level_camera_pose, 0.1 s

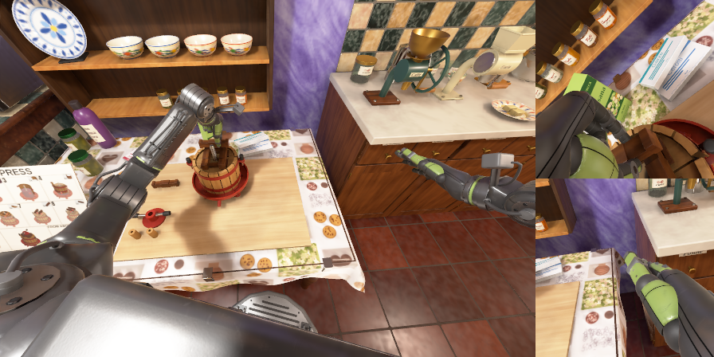R 331 389 298, -63 74 22, 32 -1 95, 28, tips 55 104 74, 26 141 100, 5 154 102, -18 145 97, -40 123 85. L -178 451 538, -5 100 -8, 5 -8 -100, 8, tips 15 -30 124, 15 -61 125, 7 -46 63, -10 -43 55, -22 -42 51. Base. Camera 674, 0 78 63, 100 0 0
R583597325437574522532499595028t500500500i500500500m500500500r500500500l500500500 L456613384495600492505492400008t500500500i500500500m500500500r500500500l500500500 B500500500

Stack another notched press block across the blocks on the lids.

Ri500503496r500499501 L456615384489598485507486401000t502484495i503517494l501501501
